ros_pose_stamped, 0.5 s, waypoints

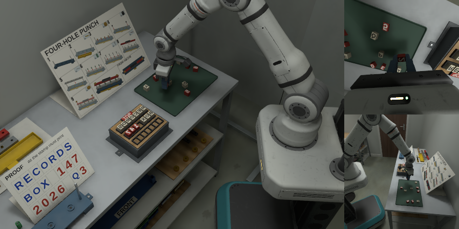R 516 -262 847, 0 -2 -100, 23 97 -2, 21. Base. Camera 440 863 1948, 3 -66 -75, -100 -5 1
pose: {position: {x: 0.5161, y: -0.2616, z: 0.8470}, orientation: {x: 0.117, y: 0.993, z: -0.010, w: 0.003}}
gripper: {position: 0.0208}
base: {forward: 0.0000, left: 0.0000, turn_left: 0.000}

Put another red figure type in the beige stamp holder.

pose: {position: {x: 0.5262, y: -0.1439, z: 0.8766}, orientation: {x: -0.261, y: 0.964, z: -0.057, w: -0.018}}
gripper: {position: 0.0000}
base: {forward: -0.0008, left: 0.0000, turn_left: 0.000}
